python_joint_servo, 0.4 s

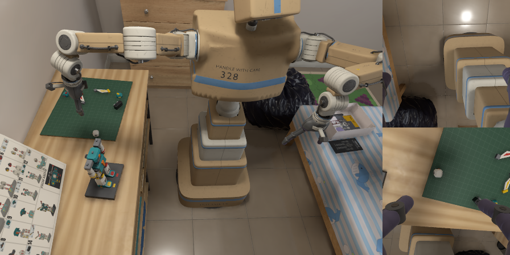R joints 126 17 90 94 60 40 -46, 188 -655 1055, -22 -14 -96, -95 -19 25, 76, tips 0 -47 146, 0 46 146. L joints 114 32 -100 117 -84 19 -96, 346 221 995, 0 0 -100, 0 -100 0, 126, tips 0 75 146, 0 -74 147. Torso joints 498. Base. Camera 876 -313 1784, -61 9 -79, 6 100 7
right.servo_j([2.200, 0.295, 1.573, 1.633, 1.041, 0.689, -0.805])
right.gripper.move(0.076)
right.move_thumb(0.000, -0.047, 0.146)
right.move_index(0.000, 0.046, 0.146)
left.servo_j([1.998, 0.563, -1.737, 2.043, -1.462, 0.328, -1.671])
left.gripper.move(0.126)
left.move_thumb(0.000, 0.075, 0.146)
left.move_index(0.000, -0.074, 0.147)
torso.move(0.498)
base.move(0.000, 0.000, 0.000)

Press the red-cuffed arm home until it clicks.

right.servo_j([2.444, 0.330, 1.661, 1.580, 1.036, 0.820, -0.824])
left.servo_j([1.999, 0.562, -1.737, 2.042, -1.463, 0.329, -1.672])
